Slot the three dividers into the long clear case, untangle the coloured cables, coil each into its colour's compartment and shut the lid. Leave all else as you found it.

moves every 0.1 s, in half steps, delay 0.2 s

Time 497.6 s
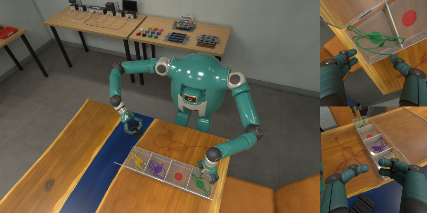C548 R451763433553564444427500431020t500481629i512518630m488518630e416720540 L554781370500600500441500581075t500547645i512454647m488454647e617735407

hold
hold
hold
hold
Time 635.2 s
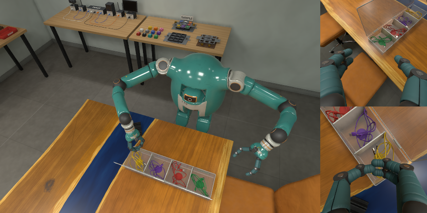C548 R452780412524590464417500445000t500495629i512504630m488503630e420729505 L597755371435571472460500592097t500558645i512444646m488443647e676731447

hold
hold
Rt500500499
Rt500499500m500501500
hold
Rm500500499
Rt500501500
Rm500499500
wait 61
Rt500499501i500501501m500501501
Rt500492507i500511509m500511509
Rt500468519i500528519m500528519
Rt500443517i500550518m500550518
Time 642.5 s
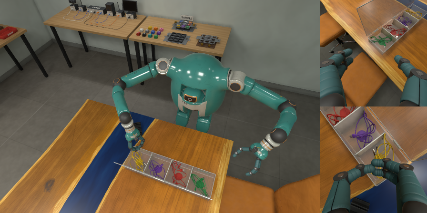C548 R452780412524590464417500445000t500494630i512504631m488504631e420729505 L597755371435571472460500592097t500558645i512444646m488443647e676731447

Rt500442508i500550509m500550509
Rt500462499i500538499m500538499
Ri500522496m500522496
Rt500493498i500514496m500514496
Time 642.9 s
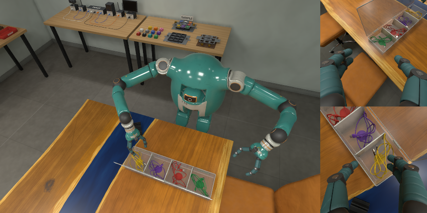C548 R452780412524590464417500445102t500437649i512555651m488555651e420729505 L597755371435571472460500592097t500558645i512444646m488443647e676731447

Rt500497499
Rt500497499
R500494500t500505499i500496499m500495499
R500476500497496506500t500512500i500489500m500488500
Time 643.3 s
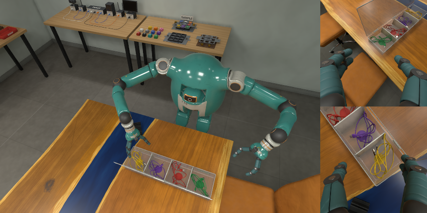C548 R452780412524590464417500445126t500426646i512573647m488572647e420729505 L597755371435571472460500592097t500558645i512444646m488443647e676731447

R500452500495488511500i500489500m500489500
R501428499492482517500t500510500i500489500m500489500
R507414493490478521500t500507500i500489500m500489500
R517416477492476526500i500489500m500489500
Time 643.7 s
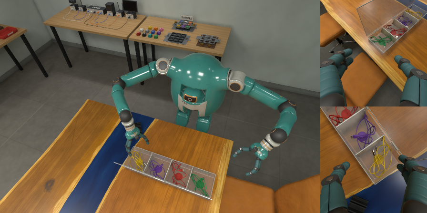C548 R452773412521590463420494440107t500437646i512562647m488561647e419724505 L596754371435571472460500592097t500558645i512444646m488443647e676731447

R529428461490474527500t500505500i500489500m500489500
R543448441489474526500t500506500i500489500m500489500
R550468429489476526500t500508500i500489500m500489500
R554482424490476524500t500508500i500489500m500489500
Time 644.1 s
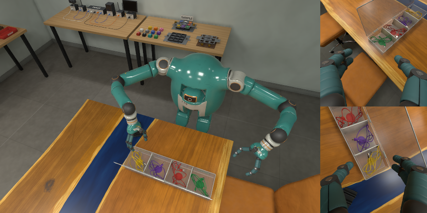C548 R456756405511590459436475428087t500444646i512549647m488548647e422717494 L597755371435571472460500592097t500558645i512444646m488443647e676731447

R555486423492478523500t500509500i500489500m500490500
R555488423490478521500t500509500i500495500m500495500
R557490421489478523500t500509499i500496499m500496499
R555490423489478523500t500508499
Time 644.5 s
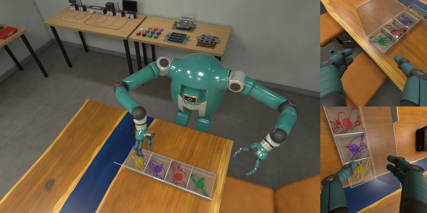C548 R468751388502589454456460420065t500454646i512536647m488536647e432715477 L596755371436571472460500592097t500558645i512444646m488443647e676731447

R555490423490480521500t500501499i500497499m500497499
R554490424490480521500t500501500i500499500m500500501
R548496427490480519500t500501500
R532510439492484514500t500506500i500497500m500498500
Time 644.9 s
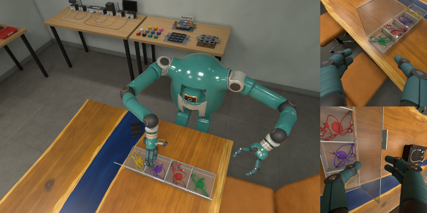C548 R480749371496585448477449417055t500461645i512533646m488533646e447712462 L597755371436571472460500592097t500558645i512444646m488443647e676731447

R513522452494492509500t500504500i500500501m500499500
R502524466i500498500m500498499
R495522479499498501500i500501500m500501500
R496514490i500501500
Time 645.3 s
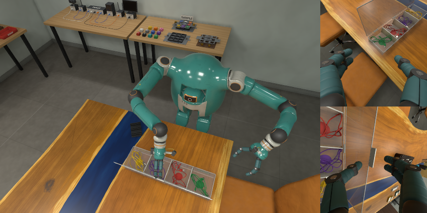C548 R485751358493582444490443418050t500465645i512532647m488532647e456712456 L597755371435571472460500592097t500558645i512444646m488443647e676731447

hold
hold
R501518501t500501500i500498500m500498500
R501538501t500510500i500495500m500495500
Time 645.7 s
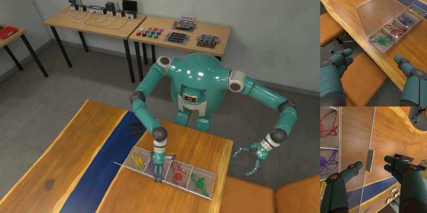C548 R485754356493582444491443418050t500465645i512533647m488533647e457713456 L597754371435571472460500592097t500558645i512444646m488443647e676731447

R501550504t500510500
R503544511499502499500t500505500i500495500m500495500
R510522530497504500500t500503500i500495500m500495500
R519500549493506502500t500502500i500495500m500495500e471514522
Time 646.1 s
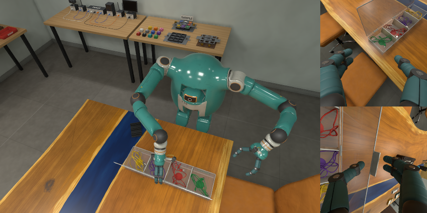C548 R485762357493582444491443418038t500474645i512529647m488529647e456718457 L597755371435571472460500592097t500558645i512444646m488443647e676731447

R524492559493508502500t500503499i500498499m500499499e468514525
R524494562493508502500t500507498i500496499m500496499
R522502560493508502500t500510497i500494498m500494498
R524506559494508500500t500508498m500495499
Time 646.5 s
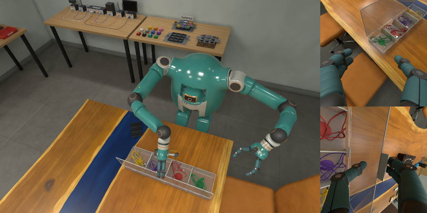C548 R489762367489579440487439422031t500476645i512524646m488524646e449721462 L597755371435571472460500592097t500558645i512444646m488443647e676731447

R525514558494508500500t500495502i500501501m500501501
R523520556493508502500
R521526553494506503500
R519530552496506501500
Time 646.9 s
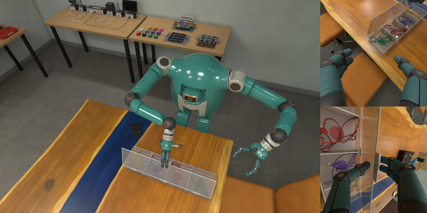C548 R495765380485576436483435426023t500481644i512521646m488521646e446724465 L597755371435571472460500592097t500558645i512444646m488443647e676731447

R519538549494508500500t500499500
R520540545493508502500
R518538537494506503500
R512534528496504501500e507534507
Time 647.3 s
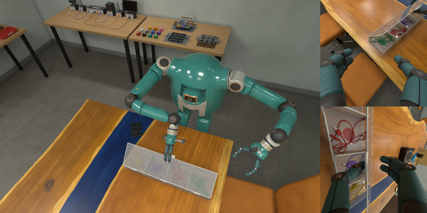C548 R499772392481572434480431430030t500475646i512523647m488523646e446730467 L596755371435571472460500592097t500558645i512444646m488443647e676731447

R507530521497504500500
R507528518497504500500
R507526515t500501500
R506526514499502501500
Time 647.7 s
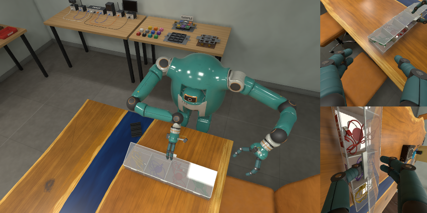C548 R502779398478570432479428434031t500475646i512523647m488523646e447737468 L596755371435571472460500592097t500558645i512444646m488443647e676731447

R506526511497504503500e508506497
R506528511496504501500t500502499e508494491
R504528510e505486489
R504528510499502501500e507486487
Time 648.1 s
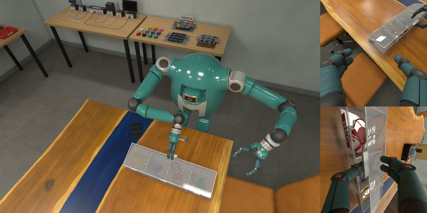C548 R503785400475568431478427436030t500475646i512523647m488523646e449738468 L597754371435571472460500592097t500558645i512444646m488443647e676731447

R503528508499504501500e511490489
R504528507497504500500e511500491
R504528507497504500500e511504494
R503526508501504499500t500500501e510500493
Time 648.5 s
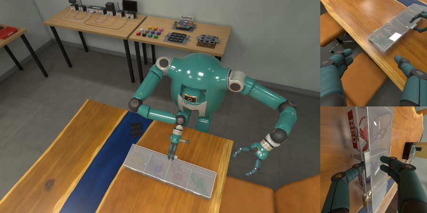C548 R504791402473566430477425438029t500477645i512523647m488523646e451736466 L597754371435571472460500592097t500558645i512444646m488443647e676731447

R501512504513502496500
R499504501528500491500t500499500
R499494499535500487500t500499500
R500494500538500484500
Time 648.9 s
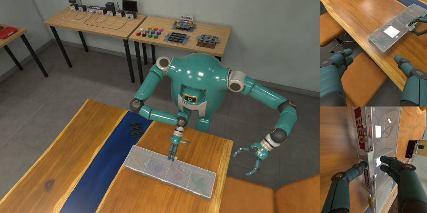C548 R504796404473571435474429434029t500477646i512523647m488523646e451734464 L597755371435571472460500592097t500558645i512444646m488443647e676731447

R501492499535500487500
R501492499531500488500
R500496500520500491500
R500496500510500496500
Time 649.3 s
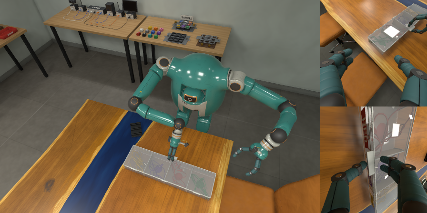C548 R504794404482588456467452418030t500476646i512523647m488523646e450729463 L597755371435571472460500592097t500558645i512444646m488443647e676731447

hold
R500500500
hold
hold
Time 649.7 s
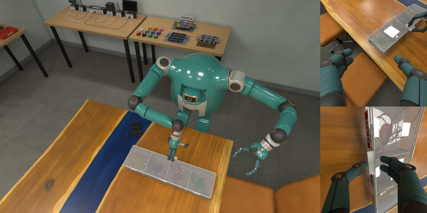C548 R505794404485591463466460415030t500476646i512523647m488523646e450728463 L597755371435571472460500592097t500558645i512444646m488443647e676731447

hold
R500504500
R500508500
R500510500
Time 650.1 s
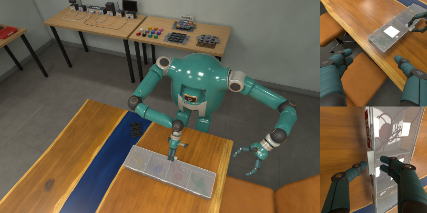C548 R504794404484591463466460415030t500476646i512523647m488523646e450729463 L597755371435571472460500592097t500558645i512444646m488443647e676731447

R500508500
R500512500
R500514500
R500516500
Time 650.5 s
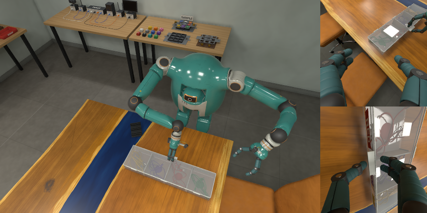C548 R504795404484591462466459415030t500476646i512523646m488523646e450729463 L597754371435571472460500592097t500558645i512444646m488443647e676731447

R500518500
R500516500m500500501
R500520500
R500524500
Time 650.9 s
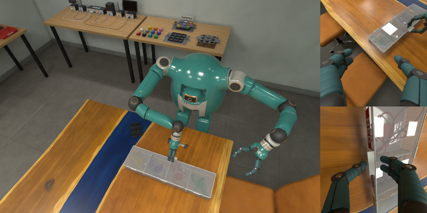C548 R504797404484591461466458416030t500476646i512523646m488523646e451730463 L597754372435571472460500592097t500558645i512444646m488443647e676731447

R500528500i500500501
R500530500
R500534500m500500502
R500538500
